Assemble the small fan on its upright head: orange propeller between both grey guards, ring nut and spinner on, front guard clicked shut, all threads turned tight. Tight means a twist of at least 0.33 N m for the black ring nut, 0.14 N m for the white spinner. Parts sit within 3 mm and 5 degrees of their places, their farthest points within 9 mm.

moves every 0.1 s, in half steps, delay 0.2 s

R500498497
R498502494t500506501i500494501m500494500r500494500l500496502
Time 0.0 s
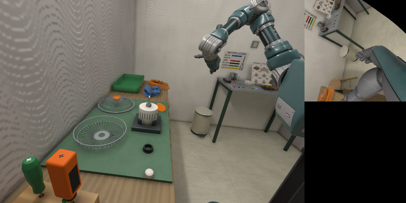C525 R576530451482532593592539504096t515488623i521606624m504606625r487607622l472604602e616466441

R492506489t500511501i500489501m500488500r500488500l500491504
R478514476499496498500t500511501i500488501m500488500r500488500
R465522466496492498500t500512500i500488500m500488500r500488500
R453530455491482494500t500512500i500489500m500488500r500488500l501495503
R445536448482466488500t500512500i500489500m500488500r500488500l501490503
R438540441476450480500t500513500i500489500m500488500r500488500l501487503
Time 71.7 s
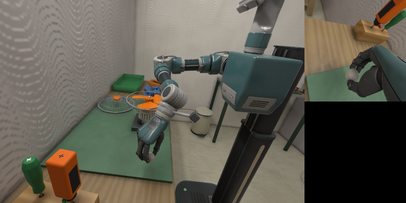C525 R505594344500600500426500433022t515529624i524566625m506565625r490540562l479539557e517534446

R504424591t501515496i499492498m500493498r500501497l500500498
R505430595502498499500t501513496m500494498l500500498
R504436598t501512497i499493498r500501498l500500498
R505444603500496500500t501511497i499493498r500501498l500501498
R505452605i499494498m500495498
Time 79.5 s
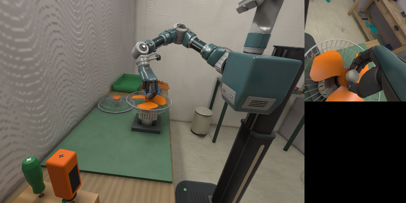C525 R502571415500600500555500417026t514525624i524567625m505567625r491542556l478542551e540497486

R500502497503402500500i500504500r499499504l500498505
R502500496503390500500m501503500r500497505l500499504
R502500496502384499500r500499506l500499503
R503500498500384500500r500499505l501498503e463500428
R503500498501384502500r500501503l501498503
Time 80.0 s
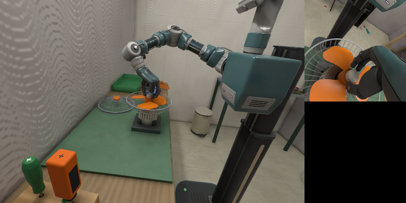C525 R502571414500600500599500484035t515522624i524572625m506571625r490540562l478540555e529501471

R503498498501384502500r500500502
R503500498503382500500l500500502e491476450
R502500499503384500500e501462457
R503498498501384502500r500500501l500501501
R503498498500384500500l500501501e511474495
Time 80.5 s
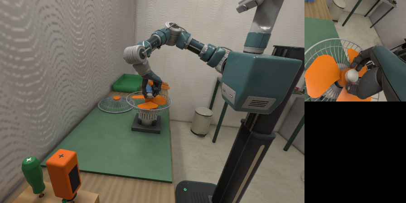C525 R502571414500600500566500575035t515521624i524572625m506571625r490540566l479538559e526495458

R502500499500384500500
R500500497501384502500
R502500496501384502500
R500498497501384502500e530484552
R502498499501386502500e535498573
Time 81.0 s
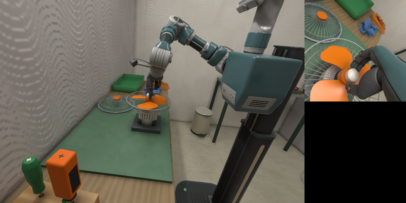C525 R502571414500600499472501596035t515521624i524572625m506571625r490540566l478539560e530490462

R502498499501386502500
R502498499500384500500
R502498499500384500500
R502498499501384502500
R502500499501390502500e572534593
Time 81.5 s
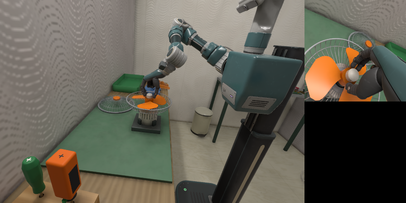C525 R502571414501600499404501528035t515521624i524572625m506571625r490540566l478539560e541493484

R500500500500398500500
R500500497500408500500
R499498498498418501500
R499498498498430501500
R499498498498456501500e514508512
